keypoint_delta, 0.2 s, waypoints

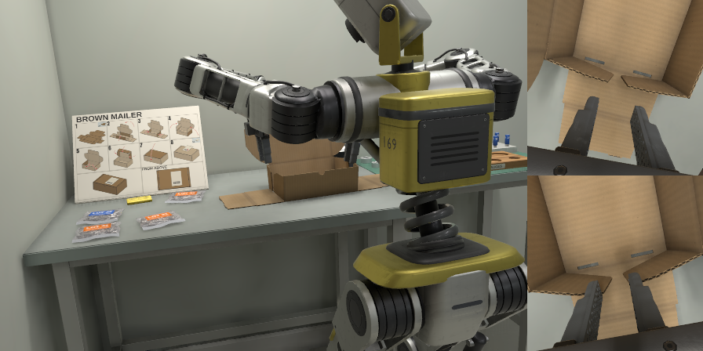R 250 302 1414, -20 98 -5, -27 0 96, 29. L -13 267 1341, 8 100 3, 31 0 -95, 35. Base. Camera 386, -2 23 97, 100 7 0

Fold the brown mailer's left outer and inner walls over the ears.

R500505498502501497499500506 L470507491507500512495500494 B499500500
